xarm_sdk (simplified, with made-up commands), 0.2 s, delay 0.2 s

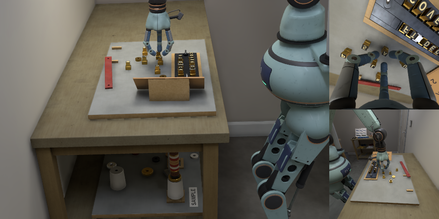R 469 -65 72, 1 0 -100, 2 100 0, 27, tips 0 -21 146, 18 11 147, -19 10 147. Base. Camera 390 1538 722, 4 -87 -49, -100 -2 -4
arm.set_servo_cartesian([468.8, -65.3, 71.8, -179.8, 0.7, 179.1])
arm.set_gripper_position(159)
arm.move_thumb(0.0, -21.4, 146.4)
arm.move_index(18.3, 10.6, 146.9)
arm.move_middle(-18.7, 10.4, 146.9)
base.move(0.0, 0.0, 0.0)

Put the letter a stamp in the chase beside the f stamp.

arm.set_servo_cartesian([466.7, -64.8, 54.4, -179.9, 0.6, 177.9])
arm.move_thumb(0.0, -21.0, 147.2)
arm.move_index(18.5, 10.6, 146.8)
arm.move_middle(-18.8, 10.4, 146.8)
base.move(0.1, 0.0, 0.0)
